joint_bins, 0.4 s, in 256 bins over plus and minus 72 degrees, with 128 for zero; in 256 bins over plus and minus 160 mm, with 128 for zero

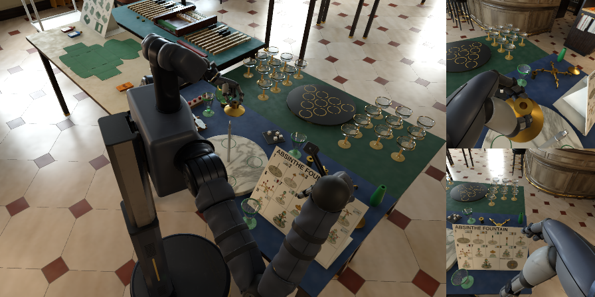R joints 1 68 58 119 107 -106 38, 330 -392 521, -1 50 -87, 100 0 0, 96, tips 15 -12 123, 21 106 124, 4 106 125, -13 107 122, -28 104 102. L joints -10 52 22 122 87 -69 27, 426 287 313, -5 -68 -73, -100 6 1, 27, tips 16 -26 124, 24 -67 126, 7 -68 125, -10 -43 56, -22 -42 51. Torso joints 779. Base. Camera -144 -769 1193, 31 64 -70, 91 -42 2

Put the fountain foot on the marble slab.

128 128 128 128 128 128 128 255 128 128 128 128 128 128 128 128 128 128 128 128 128 128 128 144 135 111 137 146 119 120 32 128 128 128 128 128 128 128 128 128 128 128 128 128 128 128 128 128 128 128
